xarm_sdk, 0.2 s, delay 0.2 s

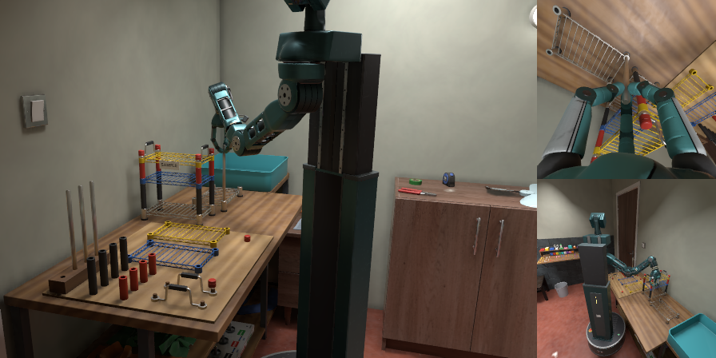R -53 -540 261, -1 0 -100, 79 62 -1, 6, tips 0 -12 152, 9 5 152, -9 5 152. Base. Camera 1051 931 603, -66 -71 -24, -74 67 2
arm.set_servo_cartesian([-52.6, -539.6, 261.5, -179.6, -0.3, 128.0])
arm.set_gripper_position(34)
arm.move_thumb(0.0, -12.3, 152.1)
arm.move_index(9.4, 5.4, 152.1)
arm.move_middle(-9.3, 5.4, 152.1)
base.move(0.0, 0.0, 0.0)

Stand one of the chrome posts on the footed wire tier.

arm.set_servo_cartesian([-50.7, -538.8, 247.1, -179.5, -0.3, 127.9])
arm.set_gripper_position(0)
arm.move_thumb(0.0, -1.9, 146.8)
arm.move_index(-2.0, -5.5, 143.7)
arm.move_middle(0.0, -2.5, 146.3)
